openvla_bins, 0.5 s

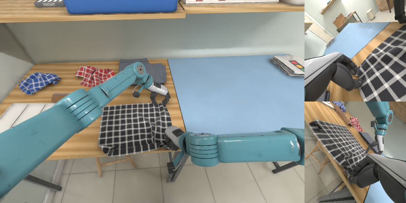R 75 174 544, 0 66 75, -36 -70 61, 0, tips 16 41 123, 21 56 125, 5 57 125. L 38 7 707, 2 65 76, -100 8 -4, 24, tips 15 -28 123, 21 -67 125, 4 -68 125. Base. Head 9 49. Camera 1331, 0 -66 -75

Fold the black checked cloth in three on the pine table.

128 128 128 128 128 128 0 128 128 128 128 128 128 128 128 128 127 128 128 128 128 128 0 129 119 126 128 135 126 128 133 127 128 128 128 128 128
